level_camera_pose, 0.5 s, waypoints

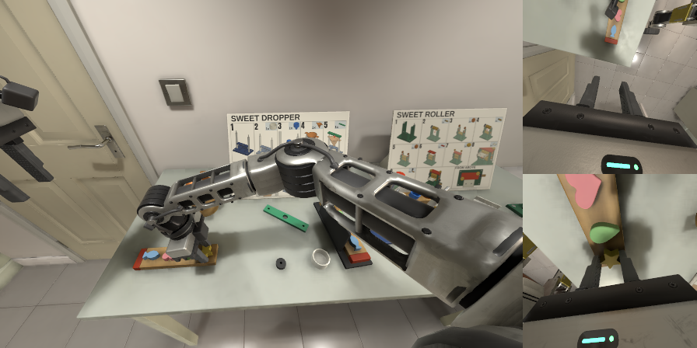R -157 474 229, 22 97 1, -6 0 100, 32. L -385 200 209, 0 100 0, 7 0 -100, 36. Base. Camera 507, 0 65 76, 100 0 0
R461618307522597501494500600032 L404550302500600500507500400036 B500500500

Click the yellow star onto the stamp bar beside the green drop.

R461621307521598501494500600023
